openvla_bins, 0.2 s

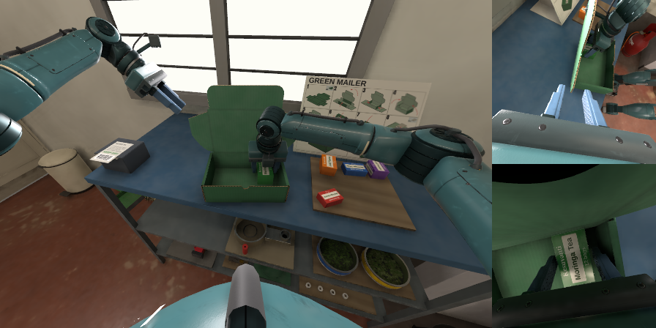R 65 17 581, 1 57 82, 100 0 -1, 62. L -199 -169 493, 64 59 49, 0 64 -77, 32. Base. Head 0 40. Camera 1246, 0 -76 -64

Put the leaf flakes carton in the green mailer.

128 122 122 128 128 128 143 128 128 128 128 128 128 74 128 128 128 128 128
